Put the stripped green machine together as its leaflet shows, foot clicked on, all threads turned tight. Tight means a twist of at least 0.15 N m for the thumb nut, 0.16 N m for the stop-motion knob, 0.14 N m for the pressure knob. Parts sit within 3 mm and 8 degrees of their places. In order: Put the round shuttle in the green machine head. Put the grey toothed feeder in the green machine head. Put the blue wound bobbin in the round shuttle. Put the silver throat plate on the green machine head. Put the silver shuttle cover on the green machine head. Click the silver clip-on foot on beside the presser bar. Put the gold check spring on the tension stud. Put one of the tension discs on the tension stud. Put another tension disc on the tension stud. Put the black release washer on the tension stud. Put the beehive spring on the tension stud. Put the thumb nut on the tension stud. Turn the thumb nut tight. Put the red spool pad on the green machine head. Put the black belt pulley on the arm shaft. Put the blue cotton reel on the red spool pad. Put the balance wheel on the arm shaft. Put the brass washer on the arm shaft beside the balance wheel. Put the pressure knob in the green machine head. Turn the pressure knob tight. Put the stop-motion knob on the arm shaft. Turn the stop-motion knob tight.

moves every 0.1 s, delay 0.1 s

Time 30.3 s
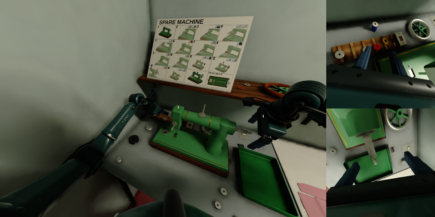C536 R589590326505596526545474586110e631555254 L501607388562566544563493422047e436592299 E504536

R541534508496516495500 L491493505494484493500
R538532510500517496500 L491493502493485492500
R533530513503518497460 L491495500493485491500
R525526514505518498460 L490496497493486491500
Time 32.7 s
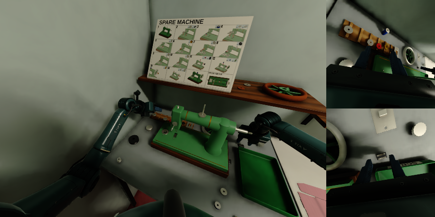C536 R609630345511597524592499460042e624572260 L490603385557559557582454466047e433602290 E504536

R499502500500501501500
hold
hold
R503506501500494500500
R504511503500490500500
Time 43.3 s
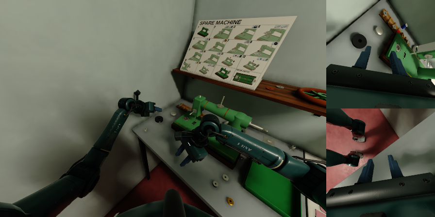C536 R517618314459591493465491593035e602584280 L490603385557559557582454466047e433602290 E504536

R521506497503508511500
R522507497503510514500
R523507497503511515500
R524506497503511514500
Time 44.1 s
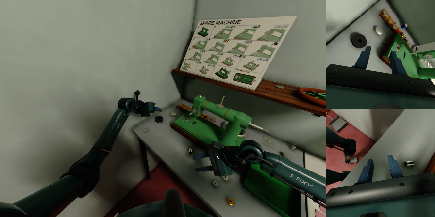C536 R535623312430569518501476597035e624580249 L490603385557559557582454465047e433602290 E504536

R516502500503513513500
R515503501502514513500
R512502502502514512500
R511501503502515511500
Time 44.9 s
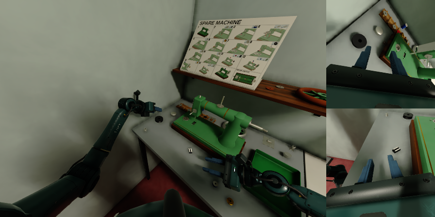C536 R546625314427543553549480585030e629573230 L490603385557559557582454465047e433602290 E504536

R504499506500517508500
R503499508500517508500
R502499510499517508500
R502500511498518507500
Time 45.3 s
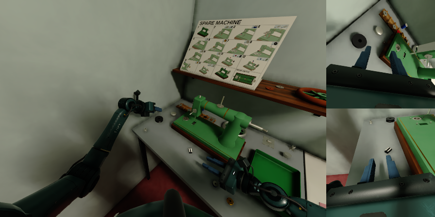C536 R548624317438535570571487570027e629573229 L490603385557559557582454466047e433602290 E504536

R500500513497518506500
R497500514496518505500
R494500515495518503500
R491501516494518502500
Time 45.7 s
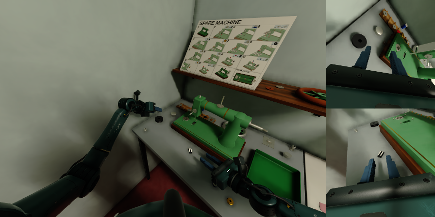C536 R547625322455535582587497549027e628575235 L490603385557559557582454466047e433602290 E504536

R489501517493517501500
R488503517492517500500
R487504516491517500500
R487505515491517499500
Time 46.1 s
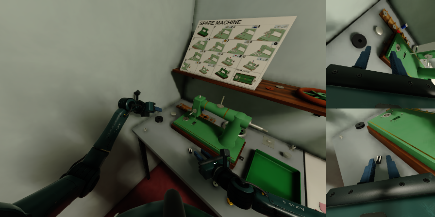C536 R542626329476544587597501526027e621586244 L490603385557559557582454466047e433602290 E504536

R488505513492516498500
R489505511492514498500
R492506509494510499500
R495507508496507499500
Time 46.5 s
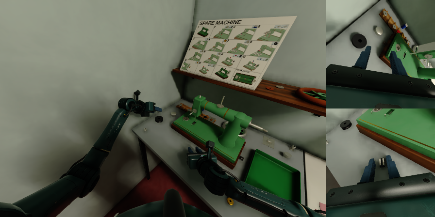C536 R537628334496554584600501505027e609597254 L490603385557559557582454466047e433602290 E504536

R498505504
hold
hold
R502506503499501500500
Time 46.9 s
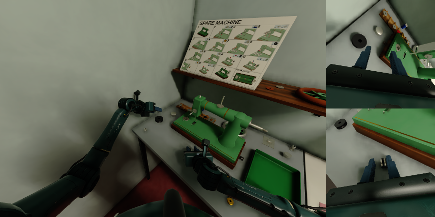C536 R536629336500556583600500500027e604600257 L490603385557559557582454466047e433602290 E504536

R503512506
R502514507
R500512506
R499510505
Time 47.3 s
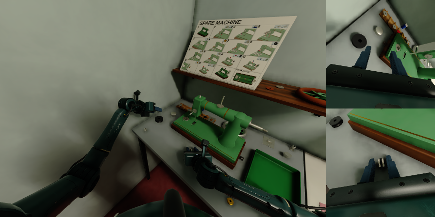C536 R537634338500557582600500499027e603601257 L490603385557559557582454466047e433602290 E504536

R500507504
R501504502
hold
hold
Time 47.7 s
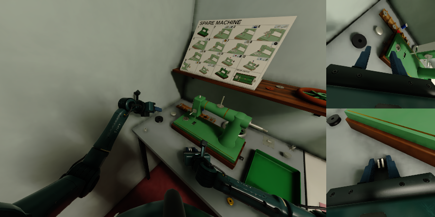C536 R537636339500557582600500499027e602601258 L490603385557559557582454466047e433602290 E504536

R500500500500500500479
hold
hold
hold
hold
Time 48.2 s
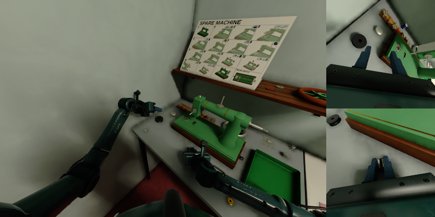C536 R537637339500557582600500499015e602601258 L490603385557559557582454466047e433602290 E504536

hold
R500488497500501500500
R500476497500503500500
R500470508500510500500
R500471520501516500500
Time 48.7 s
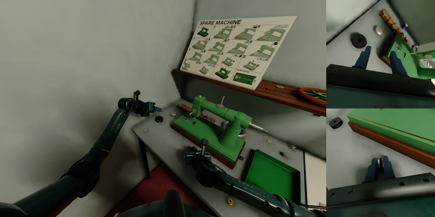C536 R537632338502557582600500498014e603601258 L490603385557559557582454466047e433602290 E504536

R500473527501518500500
R501474531500519500500
R502478532500519500500
R503483531500519500500
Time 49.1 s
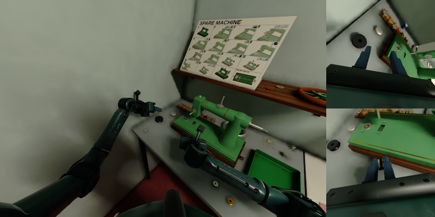C536 R537621347519557580597500477014e590603270 L490603385557559557582454466047e433602290 E504536

R506490532501519500500
R508495533501519500500
R510500531501517500500
R510503527500515500500
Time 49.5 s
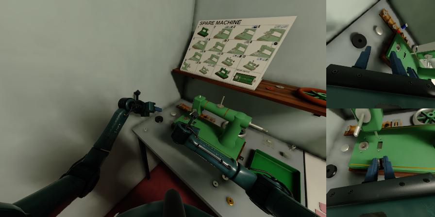C536 R539615363544556570585500447014e575600281 L490603385557559557582454466047e433602290 E504536

R510505522500513500500
R508505517500509500500
R505503509501505500500
hold
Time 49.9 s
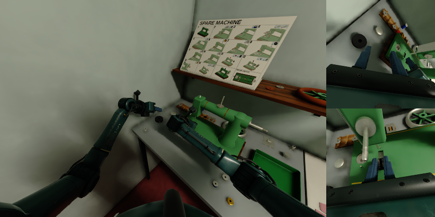C536 R543617372556556560573500432014e566597288 L490603385557559557582454466047e433602290 E504536

R500500500500500500500
hold
R500501500
R502504502500501500500
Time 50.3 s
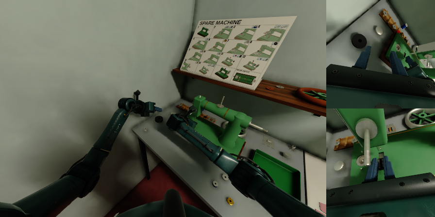C536 R543617373557556560572500431014e565596288 L490603385557559557582454466047e433602290 E504536

R504507504499502500500
R506507506499502500500
R505506506
R503503504
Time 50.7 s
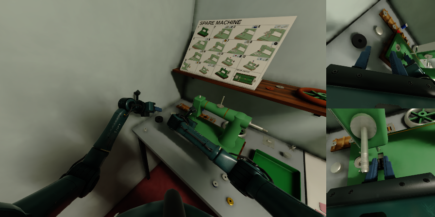C536 R545620374559557558571499429014e565596288 L490603385557559557582454466047e433602290 E504536

hold
R500500500
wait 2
R502501502
R503502503501500499500
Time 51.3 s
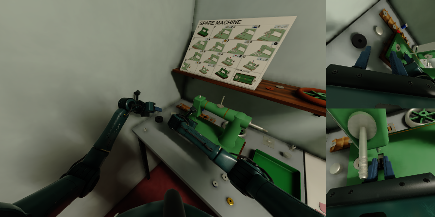C536 R546620376558557558571499429014e565596289 L490603385557559557582454466047e433602290 E504536

R504502504501500498500
R504501504501499496500
R505501504500500495500
R505502504500500495500
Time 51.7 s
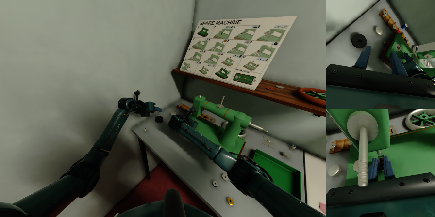C536 R547621377560554559571498430014e565595289 L490603385557559557582454466047e433602290 E504536

R505502504500500495500
R504501505501500495500
R504500504501500496500
R503501503501500497500
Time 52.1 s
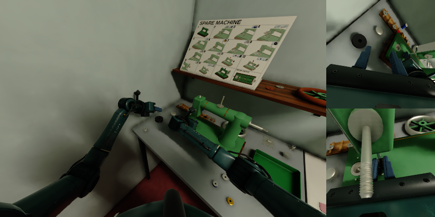C536 R549621379564549559571493429014e564594290 L490603385557559557582454466047e433602290 E504536

R502502501
R500503500
hold
R500502500
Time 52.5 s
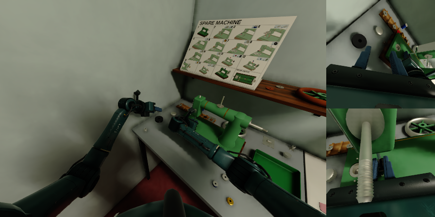C536 R550622380565546560570492429014e564594290 L490603385557559557582454465047e433602290 E504536

hold
R499502500
R497502499
R496503499
R496503499499500502500
R497501499499500505500
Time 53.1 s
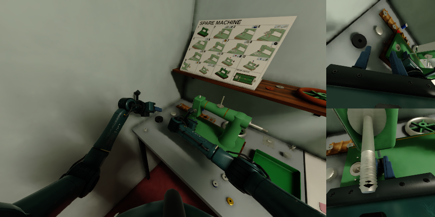C536 R549623379565546560570492429014e563594290 L490603385557559557582454466047e433602290 E504536

R498501499499499507500
R499502499499499508500
R499502499498500508500
R500502499498500506500
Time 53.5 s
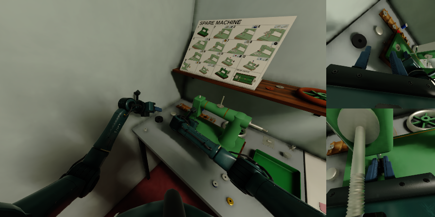C536 R549623380561553559571498430014e565595290 L490603385557559557582454466047e433602290 E504536

hold
R500502499
hold
hold
R500500500500500500500
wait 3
R500500500500500500510
R500500500500500500507
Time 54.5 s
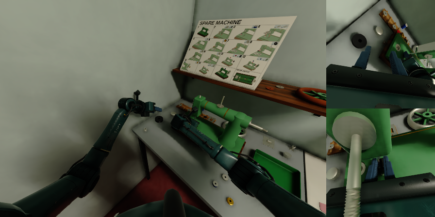C536 R550623380559556559571500430014e565595289 L490603385557559557582454466047e433602290 E504536

hold
hold
hold
hold
R493495493500499500500
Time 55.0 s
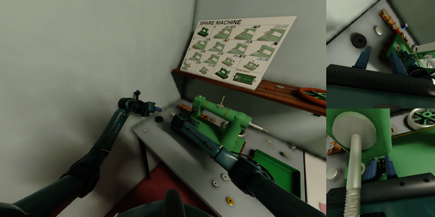C536 R550623380559556559571500430021e565595289 L490603385557559557582454466047e433602290 E504536

R487490486501498501500
R489491487504492502500
R496494491507486502500
R500497493509484502500
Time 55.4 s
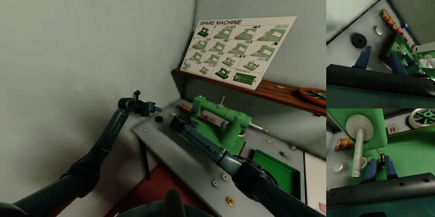C536 R546620376555555563575502434021e568597287 L490603385557559557582454465047e433602290 E504536

R501496493509483503500
R501496492509482503500
R501496491509483502500
R501497490509483502500
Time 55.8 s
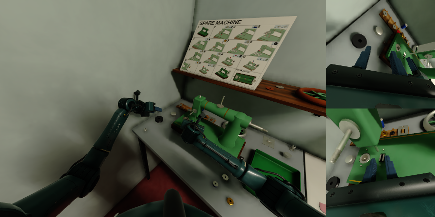C536 R546618372532546583590514458021e583600278 L490603385557559557582454465047e433602290 E504536

R502497488509483502500
R502497487509483502500
R502497486509483501500
R502497484510482501500
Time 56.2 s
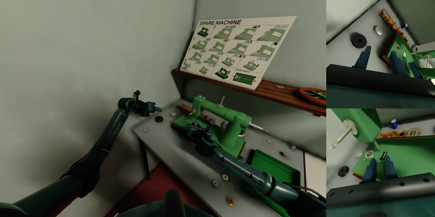C536 R547617367508535593596521483021e598599268 L490603385557559557582454465047e433602290 E504536

R502497482509482501500
R502497481509482500500
R502497480509482499500
R501499478508482498500
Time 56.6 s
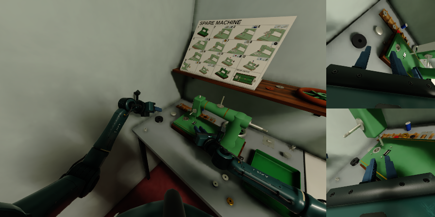C536 R548616359484522596597522512021e610595257 L490603385557559557582454465047e433602290 E504536

R501499476507482498500
R501500474506482497500
R501500473505482496510
R500501472503481494500
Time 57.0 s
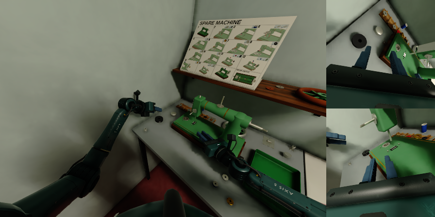C536 R549615349460514590591516538022e618591245 L490603385557559557582454465047e433602290 E504536

R500502472501482492500
R501503472500482492500
R503504473500482492500
R504505473500482492500
